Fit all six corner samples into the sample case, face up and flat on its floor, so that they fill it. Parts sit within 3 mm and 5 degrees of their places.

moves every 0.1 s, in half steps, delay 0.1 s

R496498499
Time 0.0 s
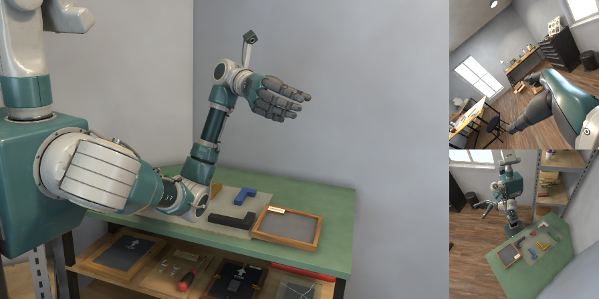C519 R539532429590521463464491407096t515488623i521606624m504606625r487607622l472604602e478601447

Rm500498500
Ri498500500m500481499r500489501l500498501
Ri496500500m500456485r500458494l502476507
Ri495500500m502446462r502437467l506446496
Rm502461457r503452448l507440467
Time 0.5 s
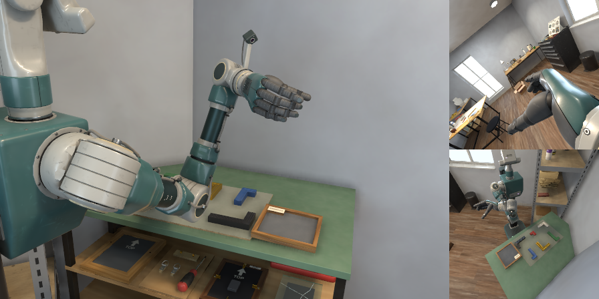C519 R539532429590521463464491407079t515488623i517606624m504559607r488560612l475574609e478601448

Ri498500500m502484471l504464455
Rl501491467
Rm500499494l500501488
Rm500500495r500500495l501500495
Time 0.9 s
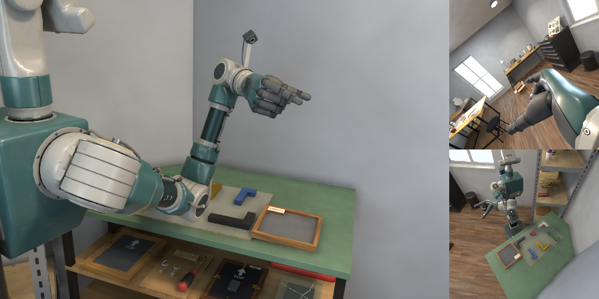C519 R539532429590521463464491407072t515488623i515605624m506543577r490540570l478538563e478601448

R497494499l501501496
R497480499e502482499
R497462499e502464499
R496448499e501450502
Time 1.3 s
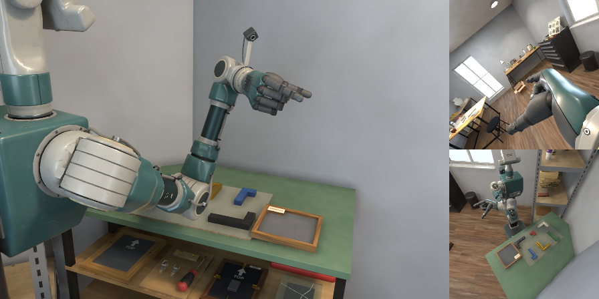C519 R539527429590521463464491407072t515488623i515606624m506543574r490540566l479539559e478597448

R496446499e501450504
R496452499e503454501
R497456499e502458499
R497460499e499462498
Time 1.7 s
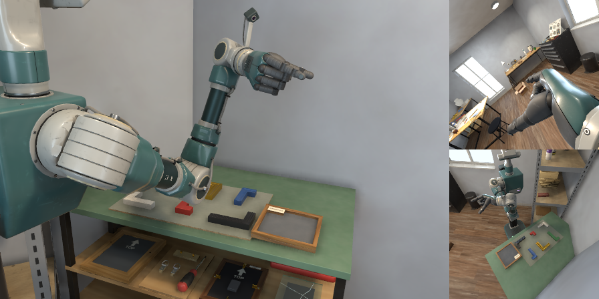C519 R539518429590521463464491407072t515488623i515606624m506543574r490540566l479539559e479587448

R496472499e496470495
R496488499
hold
hold
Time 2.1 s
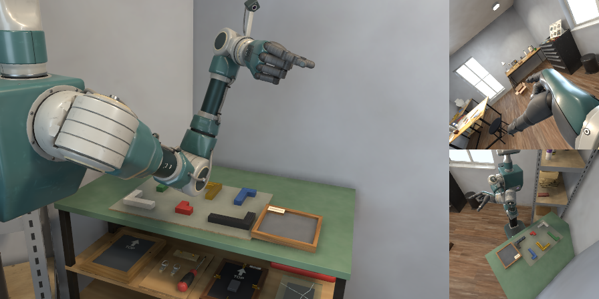C519 R539515429590521463464491407072t515488623i515606624m506543574r490540566l479539559e478583447

hold
hold
B502499500
B509497500
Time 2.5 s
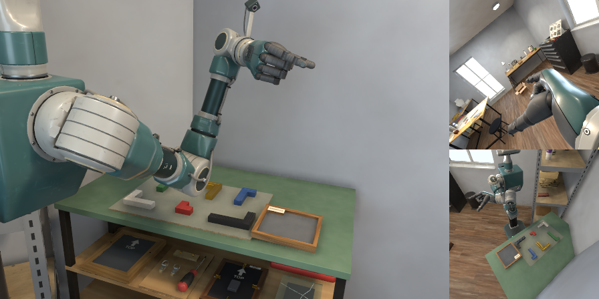C519 R539515429590521463464491407072t515488623i515606624m506543574r490540566l479539559e478583448

B521493500
B534488500
B542485500
B544484500
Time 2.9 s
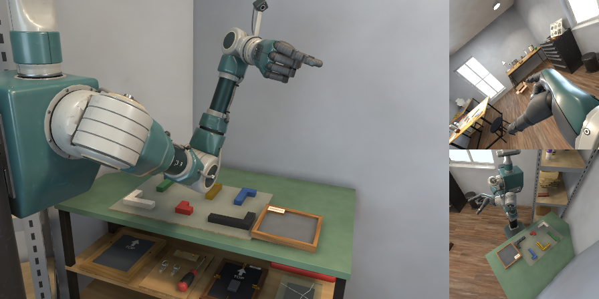C519 R549515437591521463464491407072t515488623i515606624m506543574r490540566l479539559e488583455

B541485500
B534488500
B522492500
B509497500
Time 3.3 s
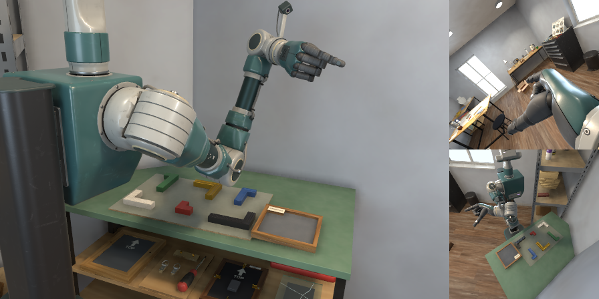C519 R562515447590522463464490407072t515488623i515606624m506543574r490540566l479539559e500583464

hold
hold
hold
hold
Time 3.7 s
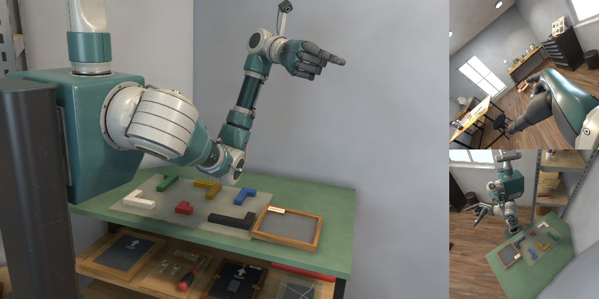C519 R560514446591521463464491407072t515488623i515606624m506543574r490540566l479539559e500583464

hold
hold
hold
hold
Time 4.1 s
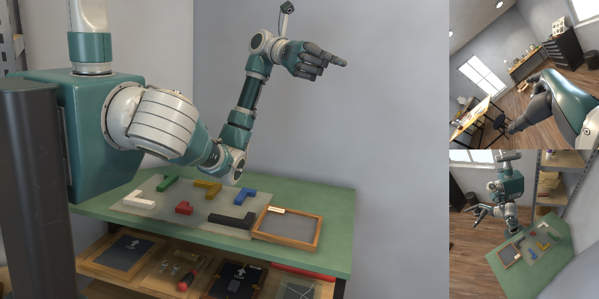C519 R561515446590521463464491407072t515488623i515606624m506543574r490540566l479539559e500583464

R493494511494498496500t500505501i500495501e516506490
R488486527489496491500t500511502i500490502e531510479
R482478553480492484500t500512501i500488501e550514466
R474470572471490476500t500512500i500487500e558512459
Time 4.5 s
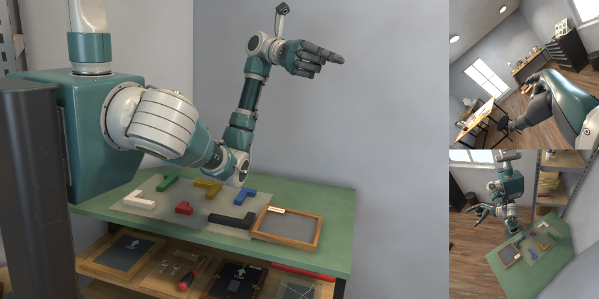C519 R560512452593513464466486407056t515498625i515595626m506543574r490540566l479539559e506585461

R463470595459486467500t500510500i500489500e543516464
R452470612453482461500t500511500i500488500e520520472
R444478621450480458500t500512500i500488500e507524477
R441484617450480458500t500510500i500489500e508524474
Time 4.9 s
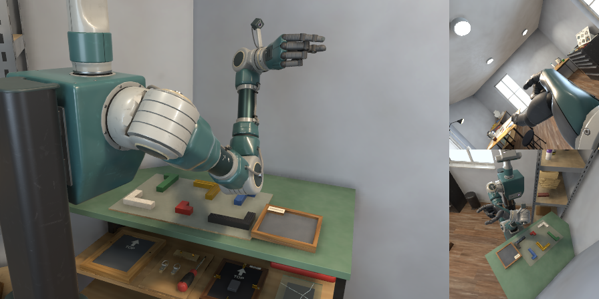C519 R551505474595480476470466411034t515512625i515579625m506543574r490540566l479539559e512589455

R439496614449478456500t500509500i500495500e513524470
R436504611449476456500t500501500i500496500e532514464
R433514607447476457500t501514497i502482496m500500498r500501498l500500499e545506457
R432520605447476457500t500502500i500499500m500500501r500501500l500500501e543502460
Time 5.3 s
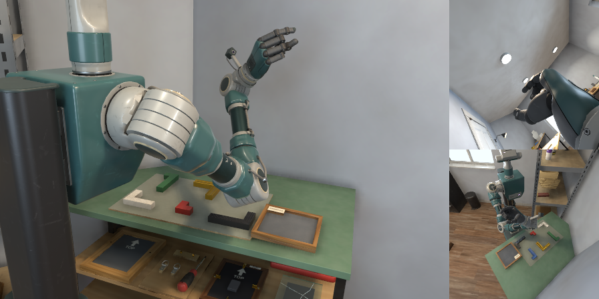C519 R538504498586448503469445423019t515521624i516568625m506543573r490540565l479539559e517592448

R429530602446476459500t500511498i500492498m500501500r500500499l500500499e534506463
R428538599446474459500t499496501i498508502m500500501r500500501l500500501e524512464
R426546593446474459500i499506501
R424554587444472460500m500500501
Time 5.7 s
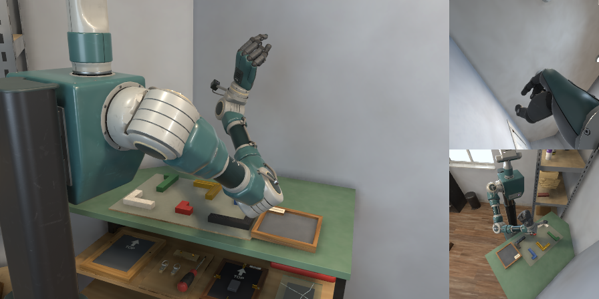C519 R524512519565434537462429441018t515524624i515570625m506543574r490540566l479539560e522593441

R424560581445472462500
R422568575443474462500
R421576567443474462500e541480467
R423582558442474465500e544474468
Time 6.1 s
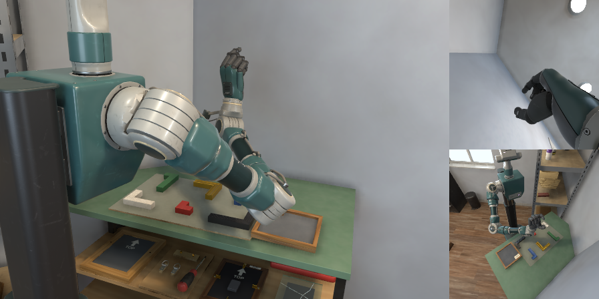C519 R508526536539442572451421463021t515522624i515572625m506544574r490540566l479539560e529592434

R426586549442474465500
R425590540440476468500
R427598529440478468500
R429602520440478468500
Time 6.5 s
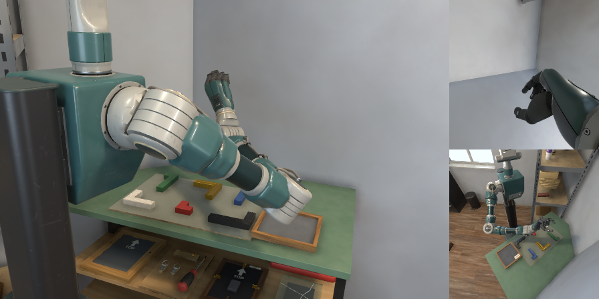C519 R491549546513475596435425489021t515522624i515572625m506544574r490540566l479539560e535588429

R435604507438480468500e529474480
R437608496439482470500e519484483
R439610483439486470500
R442612473439486470500
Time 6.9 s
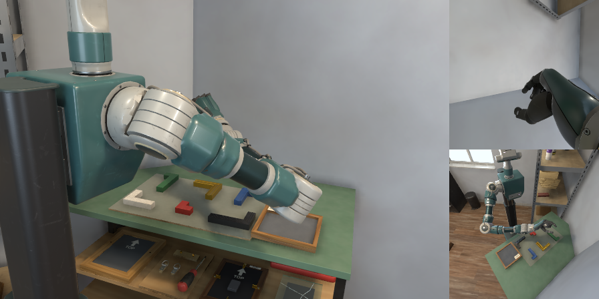C519 R480570546502510599422438508021t515522624i515572625m506544574r490540566l479539560e538588424

R448610459442488471500
R457608449442492473500
R467606440444494473500
R472604431444496473500
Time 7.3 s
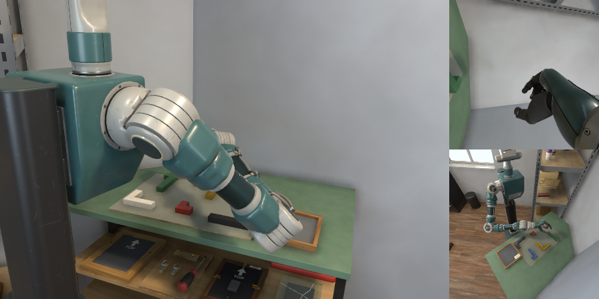C519 R472594536502548588411461523021t515522624i515572625m506544574r490540566l479539560e528601419

R478602423446498472500
R480594418449500473500
R486580422456500475500
R489566432463500479500
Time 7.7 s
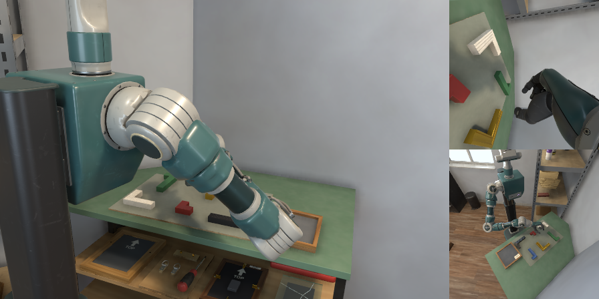C519 R469614519513573567406488532021t515522624i515572625m506544574r490540566l479539560e528602415

R495548449474500486500
R497530465484500491500
R496514482492500494500
hold
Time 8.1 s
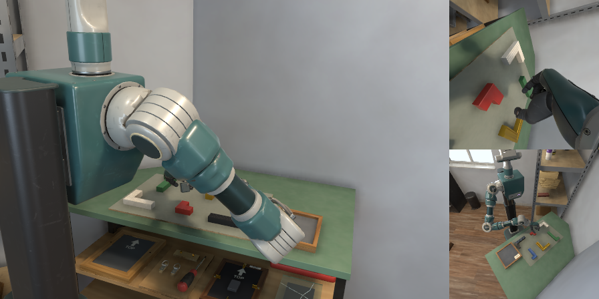C519 R469622511520580556406500533021t515522624i515572625m506544574r490540566l479539560e528602414

hold
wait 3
R496498499
R495498498
hold
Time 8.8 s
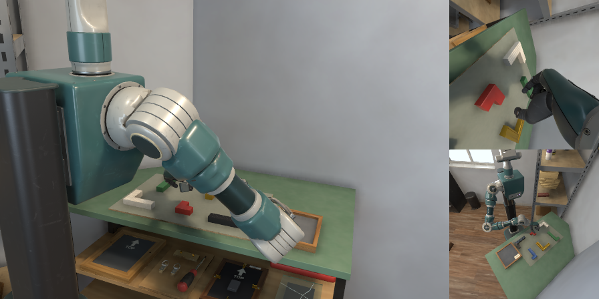C519 R469622511520580556406500533021t515522624i515572625m506544574r490540566l479539560e528602414

hold
hold
R502520493
R506540485
